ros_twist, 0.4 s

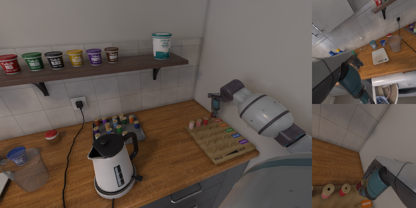R 475 -830 109, 4 -7 -100, 67 -74 7, 12, tips 22 34 153, 23 79 155, 9 55 79. L 448 455 326, 0 0 -100, -100 0 0, 119, tips 21 14 152, 30 -130 154, 6 -130 154. Base. Head -39 32. Camera 119 -57 632, 66 -54 -52, -64 -77 0

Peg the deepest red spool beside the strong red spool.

right_twist: {linear: {x: 0.001, y: 0.001, z: -0.010}, angular: {x: 0.00, y: 0.00, z: 0.00}}
right_gripper: {position: 0.000}
right_thumb: {thumb_x: 0.000, thumb_y: 0.000, thumb_z: 0.000}
right_index: {index_x: 0.000, index_y: 0.000, index_z: 0.000}
right_middle: {middle_x: 0.000, middle_y: 0.000, middle_z: 0.000}
left_twist: {linear: {x: 0.000, y: 0.000, z: 0.000}, angular: {x: 0.00, y: 0.00, z: 0.00}}
left_gripper: {position: 0.119}
left_thumb: {thumb_x: 0.000, thumb_y: 0.000, thumb_z: 0.000}
left_index: {index_x: 0.000, index_y: 0.000, index_z: 0.000}
left_middle: {middle_x: 0.000, middle_y: 0.000, middle_z: 0.000}
cmd_vel: {linear: {x: 0.000, y: 0.000}, angular: {z: 0.000}}
head: {pan: 0.00, tilt: 0.00}
